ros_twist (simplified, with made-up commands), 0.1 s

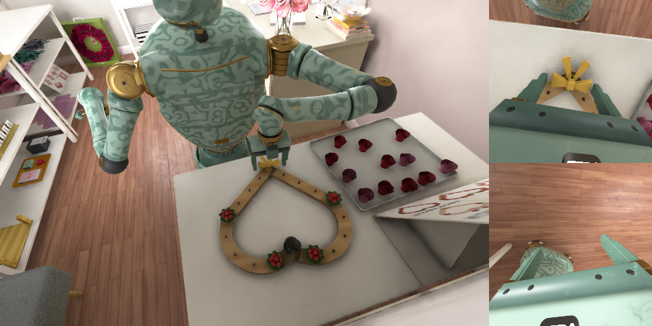R -88 -485 698, -18 -6 -98, -93 -32 19, 110. L 380 137 819, -1 1 -100, 5 100 1, 85. Base. Camera 833 1 1398, -63 8 -77, 20 98 -6

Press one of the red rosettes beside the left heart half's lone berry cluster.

right_twist: {linear: {x: 0.000, y: 0.000, z: 0.000}, angular: {x: 0.00, y: 0.00, z: 0.00}}
right_gripper: {position: 0.110}
left_twist: {linear: {x: 0.001, y: -0.001, z: 0.038}, angular: {x: 0.00, y: 0.00, z: 0.00}}
left_gripper: {position: 0.085}
cmd_vel: {linear: {x: 0.000, y: 0.000}, angular: {z: 0.00}}
